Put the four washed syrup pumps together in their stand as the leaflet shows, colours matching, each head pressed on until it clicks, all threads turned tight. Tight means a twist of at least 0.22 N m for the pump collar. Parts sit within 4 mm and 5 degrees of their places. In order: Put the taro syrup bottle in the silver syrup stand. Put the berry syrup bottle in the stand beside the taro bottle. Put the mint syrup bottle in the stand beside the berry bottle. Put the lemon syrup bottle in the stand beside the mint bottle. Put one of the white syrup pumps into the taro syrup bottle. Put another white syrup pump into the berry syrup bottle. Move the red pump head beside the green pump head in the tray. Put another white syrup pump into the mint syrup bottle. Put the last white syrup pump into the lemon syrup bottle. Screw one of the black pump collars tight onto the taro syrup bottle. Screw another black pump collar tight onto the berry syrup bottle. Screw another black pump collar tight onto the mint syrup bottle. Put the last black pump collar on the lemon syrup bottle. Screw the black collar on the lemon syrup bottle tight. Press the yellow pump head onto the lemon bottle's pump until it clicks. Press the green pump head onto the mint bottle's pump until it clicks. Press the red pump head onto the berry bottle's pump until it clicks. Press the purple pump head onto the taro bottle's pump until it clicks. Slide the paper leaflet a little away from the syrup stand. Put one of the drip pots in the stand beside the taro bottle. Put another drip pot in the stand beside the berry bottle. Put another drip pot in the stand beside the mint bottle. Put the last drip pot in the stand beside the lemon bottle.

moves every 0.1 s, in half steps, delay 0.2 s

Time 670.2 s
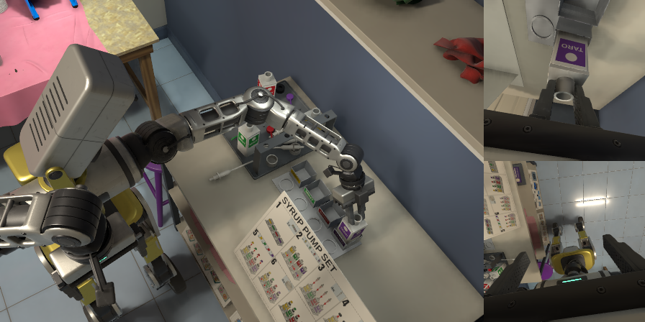C558 R452683306500600500421500438110e385654312 L595791382525587457587500549027e519732440

hold
L500500500
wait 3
L500502500500500500515
hold
hold
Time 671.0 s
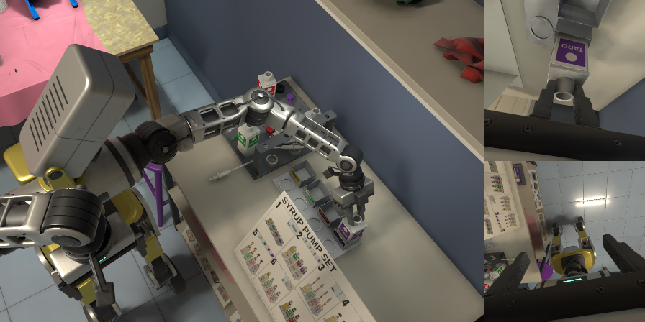C558 R452682306500600500421500438110e385654312 L596792382525587456587500549027e519733439

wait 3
L500498500
L497490505
L493478514
L486476522502502501500
L484480530503504499500
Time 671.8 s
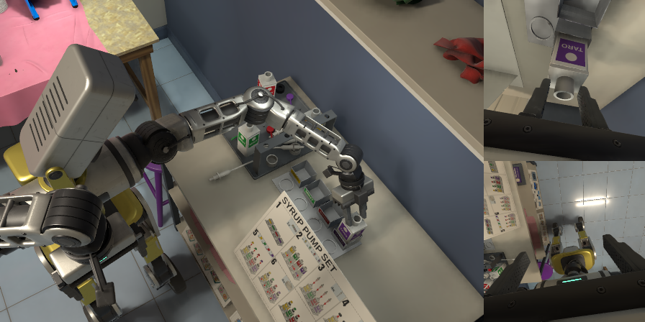C558 R452683306500600500421500438110e385654312 L595791382525587457587500549042e519732440

L477488549504508497500
L468494571505512494500
L459494593509518491500
L452492610514522491500
L450492618516530490500
